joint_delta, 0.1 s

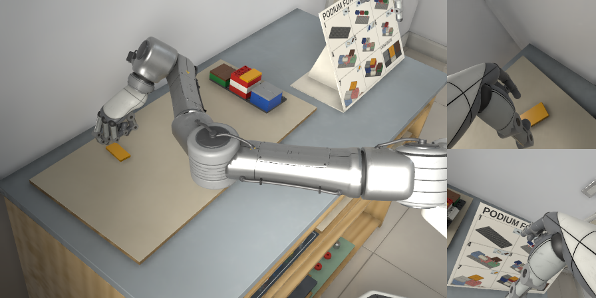R joints 83 60 -41 102 -109 99 -128, 610 -176 299, 0 0 -100, 100 0 0, 104, tips 9 -10 133, 25 112 135, 7 113 135, -11 113 131. L joints 60 62 -57 74 51 -107 119, 690 575 60, 0 0 -100, 19 -98 0, 26, tips 15 -21 122, 17 -80 123, 7 -47 81, -11 -43 72. Torso joints 581. Base. Camera -295 985 979, 60 -45 -66, -54 -84 9

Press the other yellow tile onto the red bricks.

L501500500500500499500501t500500500i499500500m500500500r500500500 B500500500
